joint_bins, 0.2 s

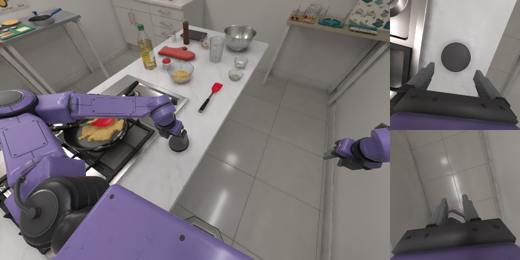R joints 115 67 61 111 58 82 32, 537 -320 1053, 32 -5 -95, -18 -98 -1, 36. L joints 111 76 59 134 52 87 33, 407 265 1004, 18 0 -98, 0 -100 0, 94. Torso joints 841. Base. Head 25 54. Camera 117 31 1547, 53 25 -81, 42 -91 0

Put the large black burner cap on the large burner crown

128 128 128 128 128 128 128 96 128 128 127 128 128 128 130 255 128 128 128 128 128 128
